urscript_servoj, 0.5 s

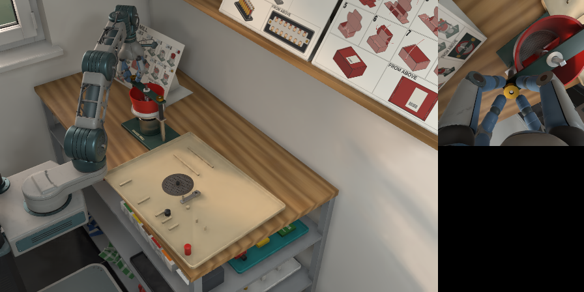R joints 1 -43 36 49 -4 95 -147, 573 309 232, 0 -1 -100, -98 -21 0, 33, tips 0 -26 158, 26 0 158, 0 26 157, -26 0 158. Torso joints 594. Base. Camera -183 -1283 1263, 47 62 -63, 80 -60 1
servoj([0.0217, -0.7465, 0.6343, 0.8582, -0.0644, 1.6523, -2.5604])
rq_move(202)
set_thumb([0.000, -0.026, 0.158])
set_index([0.026, 0.000, 0.158])
set_middle([0.000, 0.026, 0.157])
set_ring([-0.026, 0.000, 0.158])
set_torso([0.594])
set_base([0.000, 0.000, 0.0000])

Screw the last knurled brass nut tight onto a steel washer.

servoj([0.0189, -0.7420, 0.6338, 0.8555, -0.0579, 1.6548, -2.5606])
rq_move(220)
set_thumb([0.000, -0.019, 0.158])
set_index([0.021, 0.000, 0.158])
set_middle([0.000, 0.021, 0.157])
set_ring([-0.020, 0.000, 0.158])
